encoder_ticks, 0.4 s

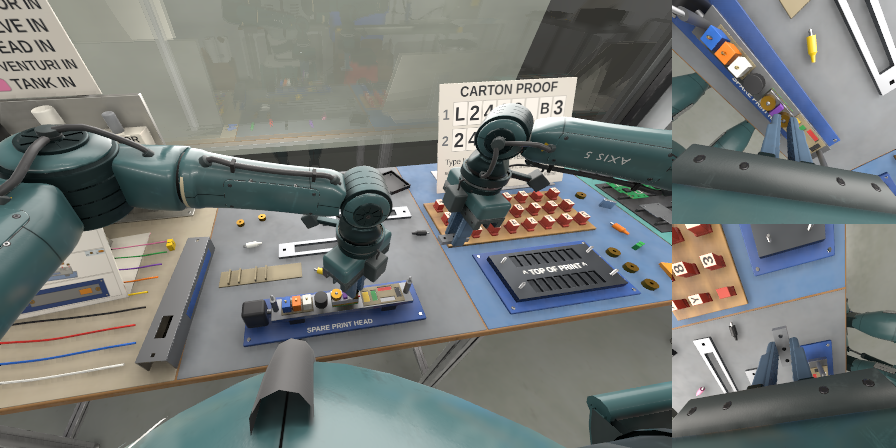R joints 95 64 -98 112 -89 86 -43, 418 -288 926, 0 0 -100, -100 -1 0, 17. L joints 91 1 -101 95 90 -79 133, 359 -80 883, 0 1 -100, 62 -78 -1, 11. Torso joints 370. Base. Head -8 45. Camera 109 -11 1301, 70 -10 -71, -14 -99 0
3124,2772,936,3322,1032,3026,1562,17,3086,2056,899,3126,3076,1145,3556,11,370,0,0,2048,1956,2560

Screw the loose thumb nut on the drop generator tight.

3124,2771,936,3319,1033,3026,1560,0,3080,2055,892,3126,3068,1152,2932,11,370,0,0,2048,1956,2560
